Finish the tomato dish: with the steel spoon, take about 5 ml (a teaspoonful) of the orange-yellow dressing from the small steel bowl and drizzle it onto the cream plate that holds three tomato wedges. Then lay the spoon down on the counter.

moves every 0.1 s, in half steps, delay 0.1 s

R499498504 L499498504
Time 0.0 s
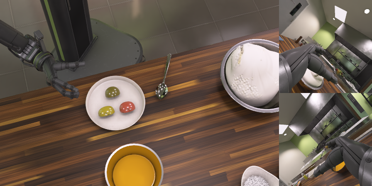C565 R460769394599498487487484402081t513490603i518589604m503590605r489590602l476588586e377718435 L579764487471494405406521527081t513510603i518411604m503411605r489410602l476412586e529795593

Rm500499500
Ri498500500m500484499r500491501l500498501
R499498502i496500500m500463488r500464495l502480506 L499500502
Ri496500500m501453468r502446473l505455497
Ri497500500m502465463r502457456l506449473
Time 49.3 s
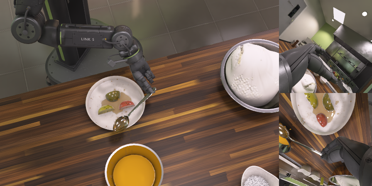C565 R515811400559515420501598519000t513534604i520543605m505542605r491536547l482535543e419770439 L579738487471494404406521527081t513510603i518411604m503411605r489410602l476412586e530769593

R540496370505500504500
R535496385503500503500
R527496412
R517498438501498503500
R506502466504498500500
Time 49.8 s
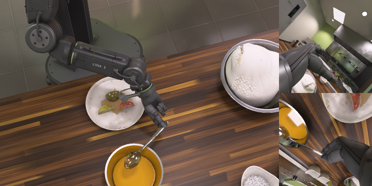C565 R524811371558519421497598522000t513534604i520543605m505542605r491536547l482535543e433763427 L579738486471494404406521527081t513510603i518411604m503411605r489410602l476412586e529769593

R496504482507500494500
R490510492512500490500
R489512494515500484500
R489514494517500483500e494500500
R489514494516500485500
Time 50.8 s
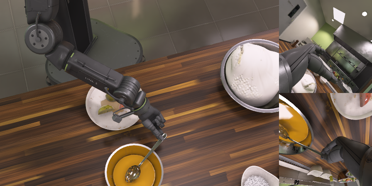C565 R522816364562524425513591539000t513534604i520543605m505542605r491536547l482535543e433760424 L579738487471494405406521527081t513510603i518411604m503411605r489410602l476412586e529769593

R491506495509500493500
R493504495507500494500
R495500496504500495500
hold
Rt505540472i491472480
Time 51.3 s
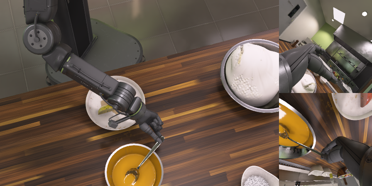C565 R520818362563525427518587545000t513534604i520543605m505543605r491536547l482535543e432759423 L579738486471494405406521527081t513510603i518411604m503411605r489410602l476412586e529769593

hold
hold
hold
hold
R499498504
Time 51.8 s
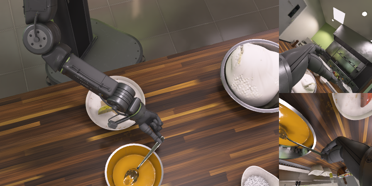C565 R520818362563525427518587545000t512534604i520542605m505543605r491536547l482535543e432759423 L579738487471494405406521527081t513510603i518411604m503411605r489410602l476412586e529769593

hold
hold
R500496504
hold
hold
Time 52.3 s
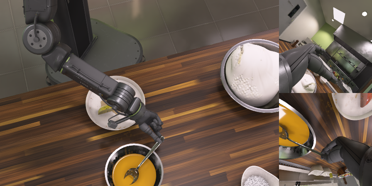C565 R520818362563525427518587545000t512534604i520542605m505543605r491536547l482535543e432759423 L579738487471494405406521527081t513510603i518411604m503411605r489410602l476412586e529769593

R499510504473498526500
R497518501446498552500
R498518499434500563500
R497512497442502553500
R498504499459502534500
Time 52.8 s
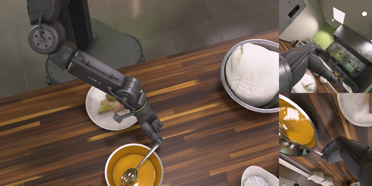C565 R520821362559521422496597524000t512534604i520542605m505543605r491536547l482535543e436762426 L579738486471494404406521527081t513510603i518411604m503411605r489410602l476412586e529769593

R497500501478500518500
R497496501
R499494502
R502492505
R502490507
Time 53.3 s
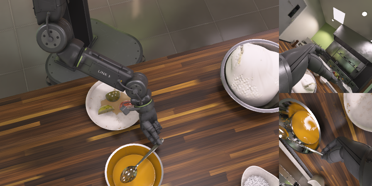C565 R520821362556516419481598506000t512534604i520542605m505543605r491536547l482535543e440765428 L579738487471494405406521527081t513510603i518411604m503411605r489410602l476412586e529769593

R501488515
R496486528e488510508
R491486552
R485484575
R480484599
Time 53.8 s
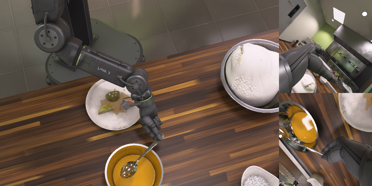C565 R519818368556516419481598506000t512534604i520542605m505543605r491536547l482535543e435766430 L579738486471494405406521527081t513510603i518411604m503411605r489410602l476412586e529769593

R477484613500500500500
R475486619
R475490617
R477494613
R476500610501502498500e470524546
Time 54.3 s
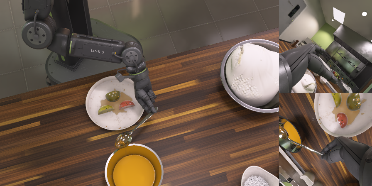C565 R515816390556517419481598507000t512534604i520542605m505543605r491536547l482535543e426769435 L579738487471494405406521527081t513510603i518411604m503411605r489410602l476412586e529769593

R475504612
R472508615
R472512614
R474516608
R482518594e486522559
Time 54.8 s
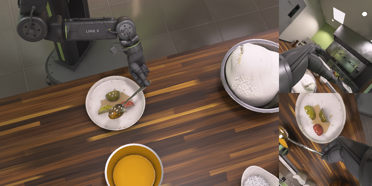C565 R509817417556517419482598507000t512534604i520542605m505543605r491536547l482535543e419775448 L579738487471494405406521527081t513510603i518411604m503411605r489410602l476412586e530769593

R490518577e490524567
R499510555502500494500e493518559
R506500536506500485500e490510537
R511486523509500471500e483500517
R514472514511500459500e474494507
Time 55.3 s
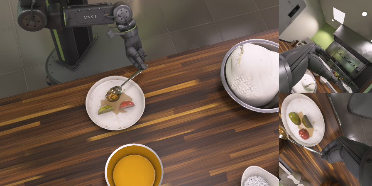C565 R508820431556516419485598509000t512534604i520542605m505543605r491536547l482535543e417778458 L579738487471494405406521527081t513510603i518411604m503411605r489410602l476412586e530769593

R510462508514502452500
R509458505515504450500
R505460504514506452500
R503464503512506456500
R502466501511508459500
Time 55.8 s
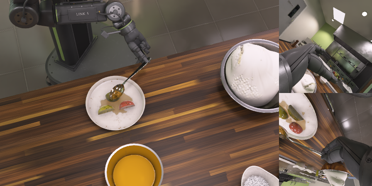C565 R511811433557503418523595520000t512534604i520542605m505543605r491536547l482535543e409776460 L579738487471494405406521527081t513510603i518411604m503411605r489410602l476412586e530769593

R502468501511508464500
R502472501509508469500
R500476500507506475500
R501482503507506481500
R501486503505504487500
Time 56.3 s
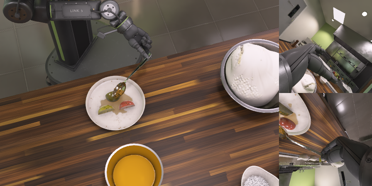C565 R511805433552497415546585525000t512534604i520542605m505543605r491536547l482535543e406776465 L579738487471494405406521527081t513510603i518411604m503411605r489410602l476412586e530769593

R503490503504502491500
R502494505500502494500
hold
Rt507540472m498481486
R497498501500500500500
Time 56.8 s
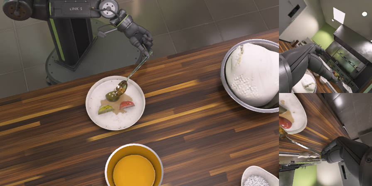C565 R512803433550495414552582526000t512534604i520542605m505543605r491536547l482535543e406776467 L579738487471494405406521527081t513510603i518411604m503411605r489410602l476412586e530769593

hold
hold
hold
hold
hold
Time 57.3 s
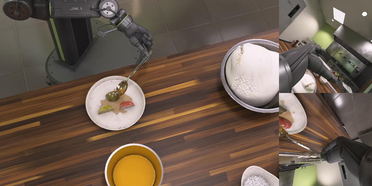C565 R512803433550495414552582526000t513534604i520542605m505542605r491536547l482535543e406776467 L579738487471494405406521527081t513510603i518411604m503411605r489410602l476412586e530769593

R498500499
hold
hold
hold
R498506499496496511500
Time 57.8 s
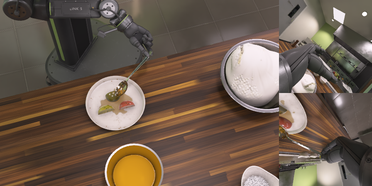C565 R512803433550495414552582526000t513534604i520542605m505542605r491536547l482535543e406776466 L579738487471494405406521527081t513510603i518411604m503411605r489410602l476412586e530769593

R500512496490494526500
R500522489483490545500
R499528480481488557500
R492530469483488558500
R488526457488490549500
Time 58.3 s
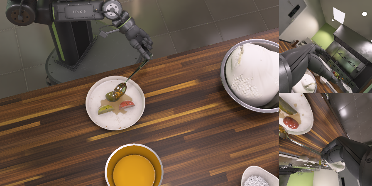C565 R512807431555500417531593521000t513534604i520542605m505542605r491536547l482535543e410776460 L579738487471494405406521527081t513510603i518411604m503411605r489410602l476412586e530769593

R489516443496494535500
R496506426500498522500
R506502404506498513500
R518500385507498509500e529476434
R528498368505498508500
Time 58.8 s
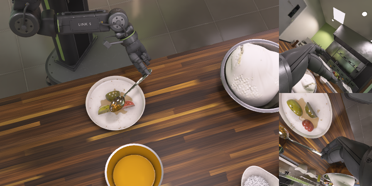C565 R511811418558512419505598518000t513534604i520542605m505542605r491536547l482535543e414773447 L579738487471494405406521527081t513510603i518411604m503411605r489410602l476412586e530769593

R536498358505500508500
R542496355504500506500
R541496357504500506500
R538496369505498504500
R533496384503498503500
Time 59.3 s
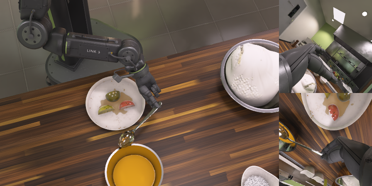C565 R519812387558518420499598522000t513534604i520542605m505542605r491536547l482535543e426767432 L579738487471494404406521527081t513510603i518411604m503411605r489410602l476412586e529769593

R524498413
R515498437501500503500
R504500465503500499500
R498504482507500494500
R493508491511500489500e498502499
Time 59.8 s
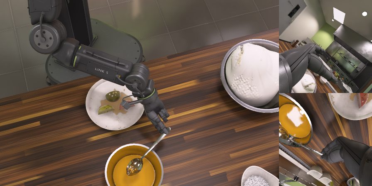C565 R525812367558521421498597524000t513534604i520542605m505542605r491536547l482535543e436761425 L579738487471494404406521527081t513510603i518411604m503411605r489410602l476412586e529769593

R489512494516500487500e494500500
R489514494516500485500
R490514492517500483500
R489512494516500485500
R488510493516500487500
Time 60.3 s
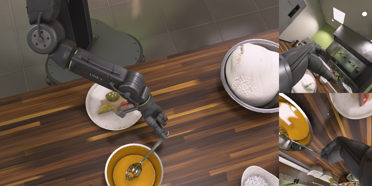C565 R523815365560523424507594534000t513534604i520542605m505542605r491536547l482535543e434761425 L579738487471494405406521527081t513510603i518411604m503411605r489410602l476412586e529769593

R488510493513500488500
R488508491513500488500
R490506492511500489500
R490504492511500489500
R491504495507500492500
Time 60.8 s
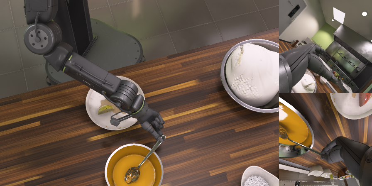C565 R521817363563526426517588545000t513534604i520542605m505542605r491536547l482535543e433759423 L579738487471494405406521527081t513510603i518411604m503411605r489410602l476412586e529769593

R493502497505500493500
Rm498482488
hold
hold
hold
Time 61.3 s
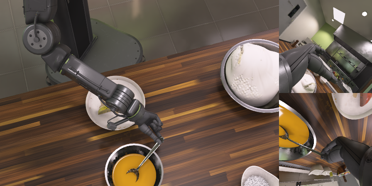C565 R520818362564525427521585548000t513534604i520542605m505542605r491536547l482535543e432759422 L579738486471494405406521527081t513510603i518411604m503411605r489410602l476412586e529769593

hold
hold
R500496504
hold
hold
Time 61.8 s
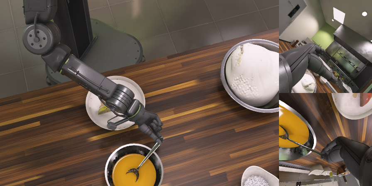C565 R520818362564525427521585548000t513534604i520542605m505542605r491536547l482535543e432759422 L579738486471494405406521527081t513510603i518411604m503411605r489410602l476412586e529769593

hold
R500508504475498527500
R500516504448498553500
R500516504432500566500
R500510500438502556500
